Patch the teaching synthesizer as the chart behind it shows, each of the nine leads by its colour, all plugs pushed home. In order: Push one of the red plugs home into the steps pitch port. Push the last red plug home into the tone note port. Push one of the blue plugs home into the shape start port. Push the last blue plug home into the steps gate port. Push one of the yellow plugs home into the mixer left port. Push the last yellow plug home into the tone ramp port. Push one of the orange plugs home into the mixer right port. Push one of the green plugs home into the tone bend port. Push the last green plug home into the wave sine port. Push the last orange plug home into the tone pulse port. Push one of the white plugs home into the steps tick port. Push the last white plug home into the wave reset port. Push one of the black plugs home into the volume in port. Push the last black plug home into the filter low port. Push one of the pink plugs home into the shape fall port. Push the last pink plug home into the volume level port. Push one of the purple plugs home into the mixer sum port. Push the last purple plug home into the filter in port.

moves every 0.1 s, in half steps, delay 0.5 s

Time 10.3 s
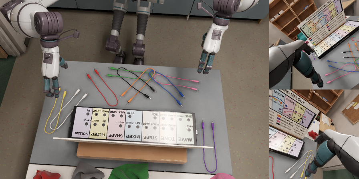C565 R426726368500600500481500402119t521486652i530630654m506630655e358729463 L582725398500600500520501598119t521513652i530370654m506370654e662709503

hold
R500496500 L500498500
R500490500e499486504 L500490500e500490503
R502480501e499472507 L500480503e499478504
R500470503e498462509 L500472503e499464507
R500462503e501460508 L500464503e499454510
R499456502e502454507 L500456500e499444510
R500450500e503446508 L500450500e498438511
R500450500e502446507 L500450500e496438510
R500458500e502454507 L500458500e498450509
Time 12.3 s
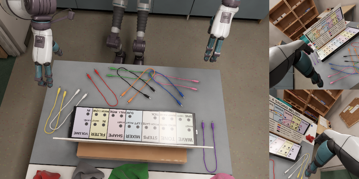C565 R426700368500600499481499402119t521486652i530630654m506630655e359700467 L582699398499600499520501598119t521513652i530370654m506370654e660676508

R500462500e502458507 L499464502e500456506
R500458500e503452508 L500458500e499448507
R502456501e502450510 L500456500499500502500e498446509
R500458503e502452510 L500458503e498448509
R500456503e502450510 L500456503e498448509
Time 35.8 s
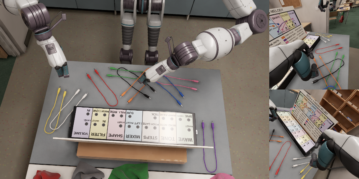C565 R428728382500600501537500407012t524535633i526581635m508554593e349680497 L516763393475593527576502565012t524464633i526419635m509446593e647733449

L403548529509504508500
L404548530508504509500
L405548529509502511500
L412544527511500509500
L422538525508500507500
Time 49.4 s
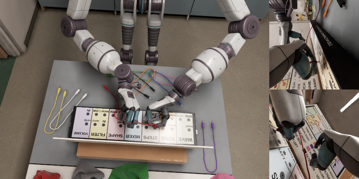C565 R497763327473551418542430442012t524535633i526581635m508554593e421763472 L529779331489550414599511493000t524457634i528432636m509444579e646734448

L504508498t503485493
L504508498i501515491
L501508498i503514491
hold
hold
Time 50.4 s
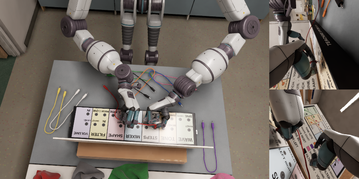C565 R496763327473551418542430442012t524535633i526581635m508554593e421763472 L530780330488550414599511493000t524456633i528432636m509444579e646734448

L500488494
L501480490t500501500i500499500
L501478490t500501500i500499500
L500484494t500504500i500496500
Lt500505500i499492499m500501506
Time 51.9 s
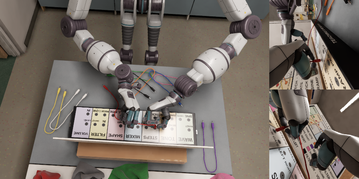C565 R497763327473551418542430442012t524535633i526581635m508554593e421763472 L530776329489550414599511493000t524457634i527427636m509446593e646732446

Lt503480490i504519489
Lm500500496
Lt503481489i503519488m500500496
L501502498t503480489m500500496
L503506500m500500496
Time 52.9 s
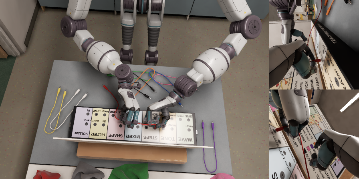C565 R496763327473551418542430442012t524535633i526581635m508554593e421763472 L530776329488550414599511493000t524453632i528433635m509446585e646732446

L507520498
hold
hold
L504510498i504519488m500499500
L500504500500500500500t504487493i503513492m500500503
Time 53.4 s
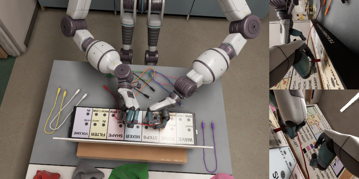C565 R496763327473551418542430442012t524535633i526581635m508554593e421763472 L530778329488549414599512493000t522452632i528432635m509445580e646732446

L498502499t502499498i500500498m500501508
L500500500t502507501i499491500m500501509
L502494507t501509501i498490501m500501505
L501484514t501509502i499491502m500500503
L501470523t500504501i500497501m500500505
L502462528t500501500
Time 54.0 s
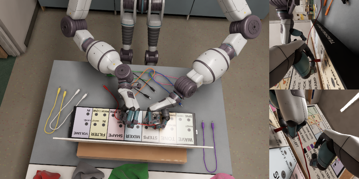C565 R497763327473551418542430442012t524535633i526581635m508554593e421763472 L530778329488550414599513493000t523453632i527432635m509445581e646732446

L503452532t500499500i500501500
L505448534i500501500
L504456525
L501470517
L501488508
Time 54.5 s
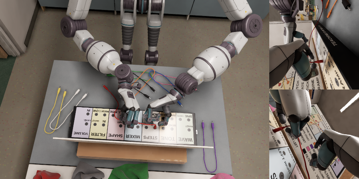C565 R497762327473551418542430443012t524535633i526581635m508554593e421763472 L530772333488550414599512493008t524462633i526421636m509446592e649732449

L500498503
hold
hold
R499498510501498498500 Lt500502500i500498500
R496498523504496498500 Lt500503500i499497500
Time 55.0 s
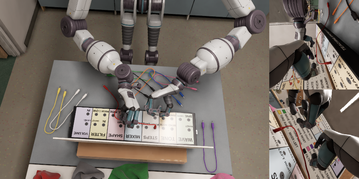C565 R497763327473551418542430442012t524535633i526581635m508554593e421763472 L531762339488550414599512493007t524461633i526422636m509446593e652730452

R490496542508494497500 Lt500503500
R486492562511492494500e443484532
R483490583514488491500e425476543 L495502503503498500500
R481490595515486489500e417468549 L488504508508496499500
R482488593515488489500e418462548 L478506516517492499500e474526499
R481488585515488492500e426460542 L470508522524490497500
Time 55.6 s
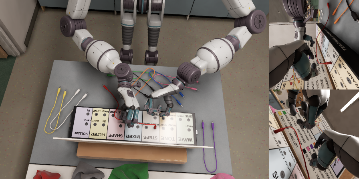C565 R496762330475553419543431442012t524535633i526581635m508554593e417762474 L531762339488550414599512493010t524463633i526420636m509446593e653730453

R480488571515490492500e433460534 L461516529531488498500
R477490560514492493500 L457516531533486499500
R473486548515494495500 L456514535534484501500
R470484543515494495500 L457514537537484500500
R467482538517494496500 L456516538536486502500
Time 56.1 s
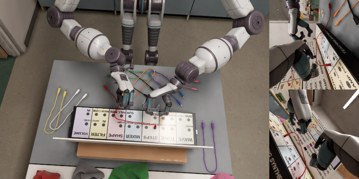C565 R492760351487563423544434439012t524535633i526581635m508554593e401756484 L529763341490555417599512497011t524464633i526419636m509446593e650733452

R462480534520494496500 L456516538534486503500
R456476525520496496500 L457518540536484505500
R449474519521498497500 L459516538536484505500
R444472512523498499500e435408489 L459518538536484508500
R438466504524498497500 L459518538535484509500
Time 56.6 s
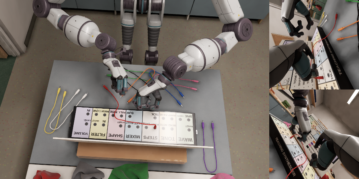C565 R486757367496573431545440434012t524535633i526581635m508554593e384745491 L519768350500577437599511512012t524464633i526419636m509446593e639741448

R428462498528500495500 L459520538535484509500
R415458494532502497500 L460518537535486509500
R407454493535502496500 L460518539535486512500
R406452492535502496500 L460520539533484513500
R409452494535504496500 L463522539532484515500
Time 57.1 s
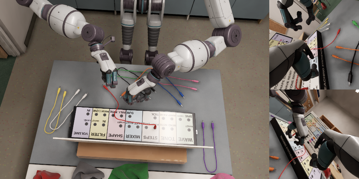C565 R473750374501585447546453425012t524535633i526581635m508554593e365720490 L506774363502595468595509531012t524464633i526419636m509446593e624748444

R414454501532506497500 L461520538531484516500
R423460509528506498500 L463522536531484516500
R431466514524506500500 L461522535531484516500
R440470522520506502500 L462522531529482518500
R449476527519506503500 L462524525528482519500
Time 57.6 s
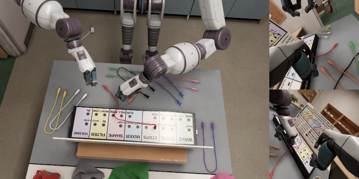C565 R450740374503596473544475414012t524535633i526581635m508554593e353693491 L495779374493600498589507546012t524464633i526419636m509446593e614755447

R465482525513504503500 L463524518528484519500
R478488516507502504500 L464522508527484521500
L467522501523486520500
R497500500 L470520495520486517500
L478514494514490512500
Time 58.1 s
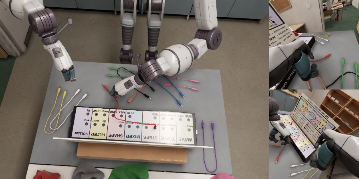C565 R433731378503600494539493408012t524535633i526581635m508554593e349681495 L485784384478595522580505559012t524464633i526419636m509446593e608761453

L486508495508494509500
hold
L499502502502498501500
hold
hold
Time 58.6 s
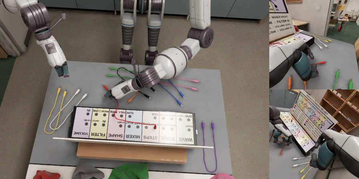C565 R428728382500600500538500407012t524535633i526581635m508554593e348677498 L475789386458582539571503570012t524464633i526419636m509446593e599767459

L493506505500502500500
L487512512500504500500
L475522523500506500500
L468530530500508500500
L468530530500508500500
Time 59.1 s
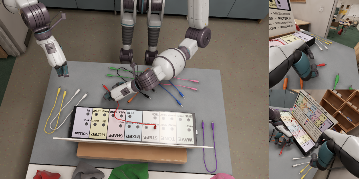C565 R428728382500600500538500407012t524535633i526581635m508554593e348677498 L473790386454579540569503573012t524464633i526419636m509446593e598768461

L475526526500506500500
L484522515
L491520511500502500500
L496516505
L499516502
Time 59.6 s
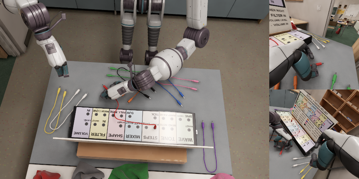C565 R428728382500600500538500407012t524535633i526581635m508554593e348677498 L468795391456579543572503569012t524464633i526419636m509446593e594769462

hold
hold
L499514502t498501501i500499500
Lt497501501
hold
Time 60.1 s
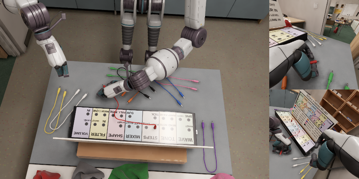C565 R428728382500600500538500407012t524535633i526581635m508554593e348677498 L464800394457579544574503567011t525464633i526419636m509446593e592770463

Lt497497501i500503500
L500510500t498496501i500504501
L500508500
Li501504501
Li501505501
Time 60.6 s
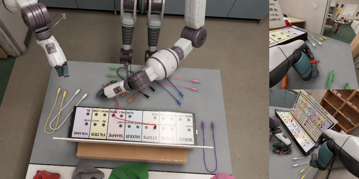C565 R428728382500600500538500407012t524535633i526581635m508554593e348677498 L464800394457579544574503567011t526464632i526419635m509446593e592770463

Lt498498501i501505500
Lt498497501i500505500
Li500505500
Lt497497500i500505500
Lt498501500i500501500
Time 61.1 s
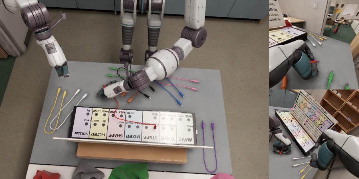C565 R428728382500600500538500407012t524535633i526581635m508554593e348677498 L464800394457579544574503567005t526461633i527425635m509446593e592770463

Lt498497499i501503498m500500499
Lt498494498i501505497m500500496
L500506500t498493498i501506497
L500502500m500500496
L500496500m500500496
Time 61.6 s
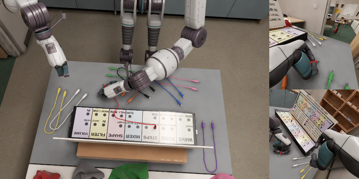C565 R428728382500600500538500407012t524535633i526581635m508554593e348677498 L464800394457579544574503567000t526459633i527431636m509446593e592770463

L500490500t499494498m500500496
L500486500t500495498i501505498m500500496
L500482500t500497499i500503499m500500496
L500474500i500502499
L500458500m500499498
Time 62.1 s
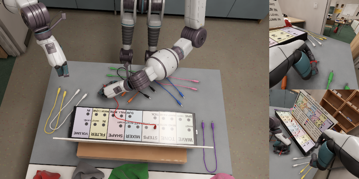C565 R428728382500600500538500407012t524535633i526581635m508554593e348677498 L464800394457579544574503567000t526458633i527432635m509446588e592770463

L500454500m500499500
L500462500
L500478500
L500490500
hold
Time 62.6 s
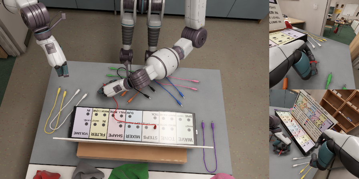C565 R428728382500600500538500407012t524535633i526581635m508554593e348677498 L464795394457579544574503567000t524458633i527432635m509446582e592770462

hold
L505498494500504500500i501504498
L515494486499508502500t501496499m500500499
L525490474499514502500t501495499i501505498m500500498
L535488467500520500500t501495498
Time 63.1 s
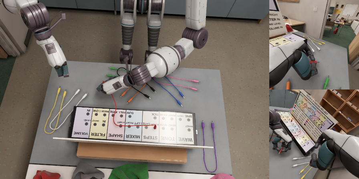C565 R428728382500600500538500407012t524535633i526581635m508554593e348677498 L464787394457579544574503567000t524458633i527432636m509445582e593769460

L543482460497524500500t501494498i501505498m500500498
L545480457494526498500
L548478454488528495500
L551476451484530494500
L554476451481532494500t501494497i501507496
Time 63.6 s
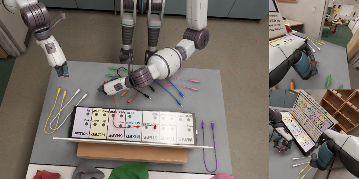C565 R428728382500600500538500407012t524535633i526581635m508554593e348677498 L468786391460579546579504561000t524458633i528432636m509445581e595765454

L555476453480532493500t501493497
L554474454478530494500t501492496i501508495
L552474456477528496500t501491496i502509495
R508504497497500500500 L552478456474528496500t501492496i502508495m500499499
R518506492494500500500 L552478456476530497500t501493497i501507496
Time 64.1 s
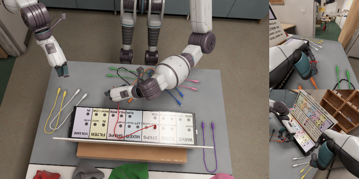C565 R428728382500600500538500407012t524535633i526581635m508554593e348677498 L480781380473584547591506542000t524457634i528432636m509445579e599758442

R536514484487500502500 L554478457477530499500t500495498i500505498
R554520475480500504500 L555478455476528500500i500505497
R574530467473502506500 L554480457476528503500
R588534460468502506500e528578450 L554476457476530503500t501495498
R595538458465502506500 L557478457476530503500
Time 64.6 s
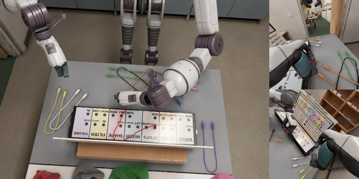C565 R429729381500600499538499407012t524535633i526581635m508554593e349678497 L497775366489595530599507511000t524457634i528432636m509444579e604746429

R598536455465504506500 L554478457476528506500
R598538455463506505500 L550482461478524507500t501494497i501506497
R598538455462508507500 L544484465481522507500t501495498i501505498
R599540457462508507500 L541486469479520508500
R598540455463508505500e598624464 L541488472478518510500
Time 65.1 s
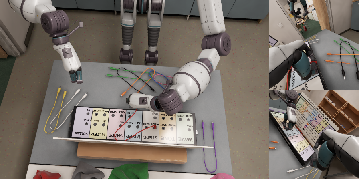C565 R446735372496597478537481409012t524535633i526581635m508554593e355696486 L511769354494599510598508483000t524457634i527432636m509444578e610738424

R598540455463510505500e606616471 L538488475477516511500i501505497
R598540455463512505500e616614477 L534488477475514513500
R599542454463512505500e624608484 L530492481475512513500
R598544455463512505500e628600488 L530494484474510514500
R598542455465512504500e631586490 L526492486471508517500
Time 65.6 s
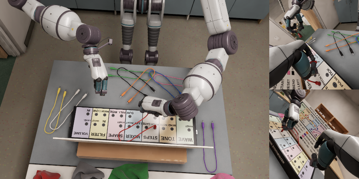C565 R469744361491587452534457416012t524535633i526581635m508554593e371723476 L522765344488599494592509462000t524457634i527432636m509444578e615734423

R594542457468514503500e628572490 L526498488472508520500t501495497
R584534462470512503500e613552487 L523496489470508522500
R569530470475510502500e591536487 L523500489470506522500
R545522479483506501500 L521500489470506522500
R528512487490504499500 L521500489470506522500
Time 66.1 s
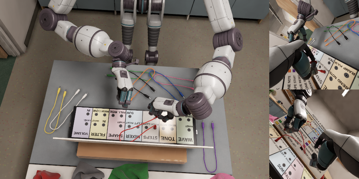C565 R497754346481566427527432432012t524535633i526581635m508554593e408755469 L531761337473592471585509448000t524457634i528432636m509444578e624736429

R511504494 L518504489472506523500
L518512489474504520500
L514524491480504517500
L511534494485504514500
R500502500 L505548497489502509500
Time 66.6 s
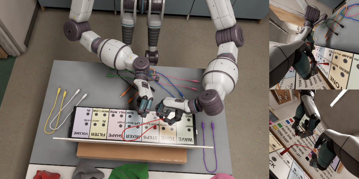C565 R514760338473549417522419445012t524535633i526581635m508554593e429764466 L537760333454574451579510440000t525458633i528432636m509444578e628742440

L503556500
L500550500
L500536500
L500518500
L502506501
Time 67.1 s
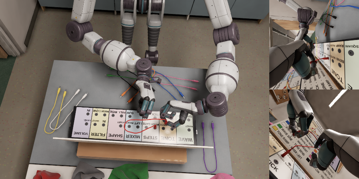C565 R515761337473548417521419446012t524535633i526581635m508554593e430764466 L540765330441555441575510434000t525458633i528432636m509444578e626748447

hold
hold
hold
hold
hold
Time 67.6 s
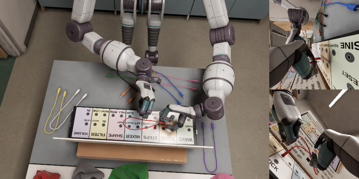C565 R515761337473548417521419446012t524535633i526581635m508554593e430764466 L540774330441554440575510434000t525458633i528432636m509444578e624751448

hold
hold
hold
hold
hold
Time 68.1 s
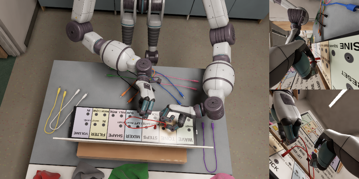C565 R515761337473548417521419446012t524535633i526581635m508554593e430764466 L541774330441554440575510434000t525458633i528432636m509444578e624751448

hold
L498506499496500505500
L498510499493500508500
L498518499495500506500
L498518499496500505500
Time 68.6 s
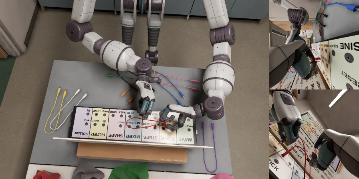C565 R515761337473548417521419446012t524535633i526581635m508554593e430764466 L541774330441554440575510434000t525458633i528432636m509444578e624751448

L497518500497500503500
L499516502
L500508500
hold
Lt501494498i501506497
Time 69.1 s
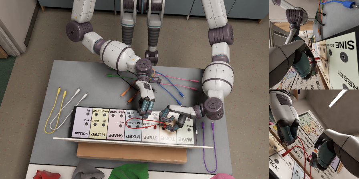C565 R515761337473548417521419446012t524535633i526581635m508554593e430764466 L540777330439550438574510434000t525458633i528432636m509444578e622753450

Lt501493497
Lt501491496i502509495m500500501
L501504498t502487494i503512493
L503506497t502486493i503513492
L503510497i501514492
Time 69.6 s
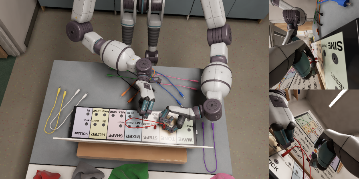C565 R515761337473548417521419446012t524535633i526581635m508554593e430764466 L540779330438548438574510434000t524458633i528432636m509444578e622754450

L503512497i497514491
L503510497t504487494
hold
hold
hold
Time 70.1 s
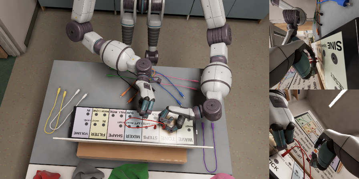C565 R515761337473548417521419446012t524535633i526581635m508554593e430764466 L540779330438548438574510434000t524457633i533432636m509444579e621754450

hold
hold
hold
L500502500
L502502501
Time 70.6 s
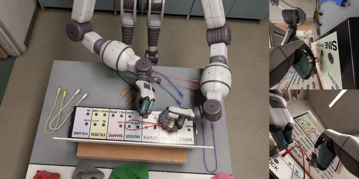C565 R515761337473548417521419446012t524535633i526581635m508554593e430764466 L540780329438548438574510434000t523456633i528432636m509444579e621754450

L502504501
hold
hold
Lt504490496i501512493
L500500500t501496498i500505497
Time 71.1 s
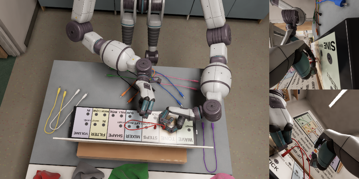C565 R515761337473548417521419446012t524535633i526581635m508554593e430764466 L540781329438548438574510434000t523456633i528432636m509444579e621754450

L500492497t500501500i501500500
L497482495i501499500
L495474493499500502500t500501500i501499500
L494474492t500501500i500498500
R500502500 L497484495t500503500i500497500
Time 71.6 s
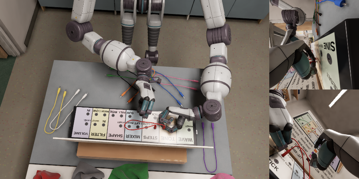C565 R515761337473548417521419446012t524535633i526581635m508554593e430764466 L540781330438548438574510434000t523457633i527432636m509444579e621754451

Lt500505500i499493499m500501503
Lt501503500m500502508
Lt501501500i499497499m500502509
Lt501497501i499503500m500500510
L498502499t500494501i499505500
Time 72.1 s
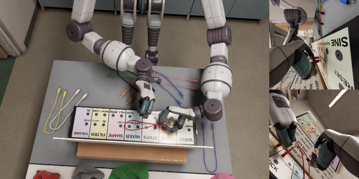C565 R515761337473548417521419446012t524535633i526581635m508554593e430764466 L539776328438548438574510434001t523458633i528429637m509444579e621753449

Lt500494500i500505500
L498500499i501505500
Lt500497500i500503500
L500502500t500497500i500500499
L500506500t501495497i501506496m500500499
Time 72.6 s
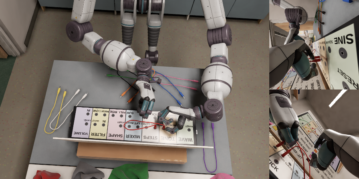C565 R515761337473548417521419446012t524535633i526581635m508554593e430764466 L539776328438548438574510434004t524460633i527425636m509446591e621753449

L500512500t502489493i503513492m500501496
L501518498t503484490i504519489
L504524498t503482489i504520488m500500496
L505528497t504483491m500500496
Lt504483491m500500496
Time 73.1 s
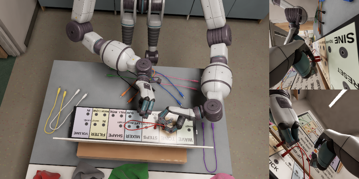C565 R515761337473548417521419446012t524535633i526581635m508554593e430764466 L539776328438548438574510434000t524455634i527429636m509445593e621753449

Lm500500496
Lm500500496
hold
Li504519489m500500497
L501510498t503489495i503513493m500500501
